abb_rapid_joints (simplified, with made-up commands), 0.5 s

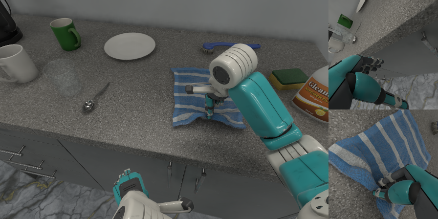R joints 22 40 -2 116 36 -115 44, 305 -247 942, -34 18 -93, 81 -44 -38, 0, tips 8 24 83, 12 35 83, 1 34 83, -7 28 37, -14 28 34. L joints 12 4 -66 134 -28 -115 51, 207 -26 916, 0 0 -100, -100 0 0, 63, tips 10 8 81, 14 -69 82, 3 -70 83, -8 -70 80, -19 -69 68. Torso joints 399. Camera 104 -34 1286, 59 -26 -77, -41 -91 0
T_ROB_R: MoveAbsJ [21.9,39.8,-2.1,115.5,36.3,-115.2,43.6], v10, fine, tool0;
T_ROB_R: g_MoveTo 0.3;
T_ROB_R: Set_thumb [7.9,24.5,83.1];
T_ROB_R: Set_index [12.1,35.3,83.3];
T_ROB_R: Set_middle [0.8,34.1,82.8];
T_ROB_R: Set_ring [-6.7,28.0,37.1];
T_ROB_R: Set_little [-14.2,27.8,33.9];
T_ROB_L: MoveAbsJ [11.6,3.7,-66.0,134.0,-27.9,-115.2,50.6], v10, fine, tool0;
T_ROB_L: g_MoveTo 63.4;
T_ROB_L: Set_thumb [10.0,7.6,81.3];
T_ROB_L: Set_index [13.9,-69.4,82.1];
T_ROB_L: Set_middle [2.6,-69.7,82.7];
T_ROB_L: Set_ring [-8.3,-70.2,80.2];
T_ROB_L: Set_little [-18.6,-68.6,67.6];
Set_torso [399.4];

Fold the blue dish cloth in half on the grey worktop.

T_ROB_R: MoveAbsJ [44.9,46.1,-21.4,85.5,56.5,-115.4,41.1], v300, fine, tool0;
T_ROB_R: g_MoveTo 0.0;
T_ROB_R: Set_thumb [12.0,47.7,73.1];
T_ROB_R: Set_index [12.6,23.9,78.8];
T_ROB_R: Set_middle [3.5,25.3,77.9];
T_ROB_R: Set_ring [-7.1,27.4,37.6];
T_ROB_R: Set_little [-13.9,27.8,34.0];
T_ROB_L: MoveAbsJ [11.5,3.8,-66.0,134.2,-27.9,-115.2,50.6], v10, fine, tool0;
